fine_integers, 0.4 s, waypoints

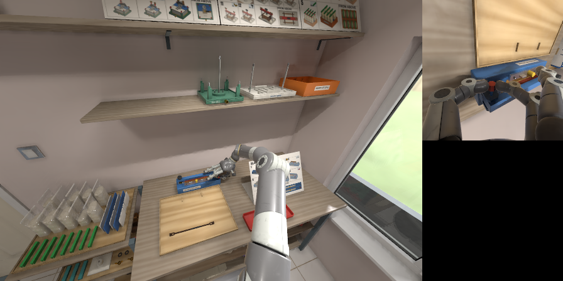R 730 -138 86, 9 53 -85, -1 85 53, 11, tips 0 -20 158, 30 97 175, 0 15 161, -30 108 170. Base. Camera 26 131 885, 81 -25 -53, -29 -96 0
72996,-13814,8611,217,29378,8412,1144,0,-1964,15777,3034,9683,17527,0,1509,16071,-3034,10818,17016,0,0,0

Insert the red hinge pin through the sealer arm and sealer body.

74451,-13837,8611,276,29228,8460,0,0,-1540,15614,3034,9673,17535,0,951,15810,-3034,10774,16993,0,1,4
